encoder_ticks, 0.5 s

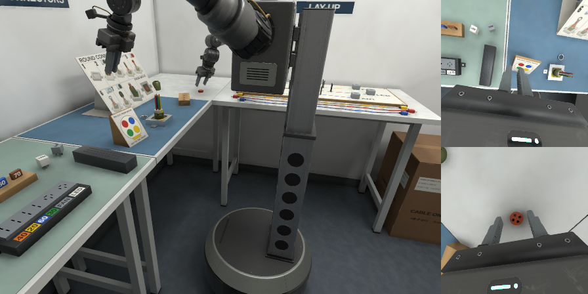R joints 86 73 -104 113 -63 -36 -23, 487 -527 905, 42 -26 -87, -53 -85 0, 52. L joints 136 47 -121 130 -67 3 -15, 493 300 1135, 41 -4 -91, -10 -100 0, 13. Torso joints 760. Base. Camera -65 1027 1292, 23 -86 -45, -96 -27 1
3028,2879,864,3336,1333,1640,1788,52,3601,2581,674,3527,1280,2084,1872,13,760,0,0,2048

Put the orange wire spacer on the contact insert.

3016,2865,811,3307,1412,1627,1758,52,3601,2581,674,3526,1280,2085,1872,13,759,0,0,2048
